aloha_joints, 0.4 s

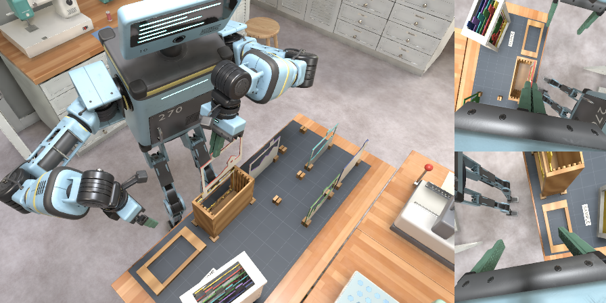R joints 85 63 -43 114 -73 106 -53, 398 -299 195, -9 32 -94, 97 26 -1, 110. L joints 126 8 -70 87 -76 95 8, 431 -67 332, 8 -29 -95, -97 -24 0, 1. Torso joints 463. Base. Camera 897 -333 1004, -52 34 -78, 55 83 0
[2.203, 0.145, -1.230, 1.513, -1.329, 1.651, 0.138, 0.01, 1.483, 1.108, -0.751, 1.983, -1.267, 1.855, -0.918, 1.00, 0.463, 0.000, 0.000, 0.000]

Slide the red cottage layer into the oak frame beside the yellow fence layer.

[2.157, 0.122, -1.267, 1.528, -1.381, 1.598, 0.145, 0.00, 1.481, 1.110, -0.750, 1.983, -1.266, 1.853, -0.920, 1.00, 0.463, 0.000, 0.000, 0.000]
